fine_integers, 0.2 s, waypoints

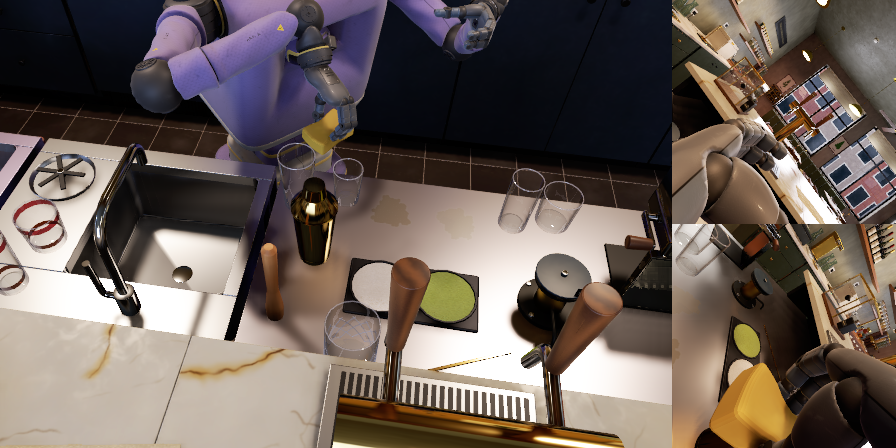R 504 -190 460, 9 -30 -95, 99 14 5, 36, tips 16 14 106, 26 65 107, 7 65 107. L 536 85 596, -15 -98 11, -99 15 1, 83, tips 17 11 104, 26 -92 107, 7 -92 107. Camera 1187 -716 1212, -49 40 -77, 60 80 3
50410,-19010,46039,18799,21505,-2455,3574,1588,1373,10593,2632,6508,10727,718,6507,10727,53570,8509,59599,10237,-11845,11369,8260,1674,1078,10424,2632,-9175,10657,718,-9175,10657

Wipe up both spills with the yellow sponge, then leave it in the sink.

48043,-23839,46413,18855,21509,-2573,1996,1727,2069,10594,2632,5996,10640,718,6213,10598,53567,8498,59577,10246,-11839,11388,8260,1674,1077,10424,2632,-9175,10657,718,-9175,10657
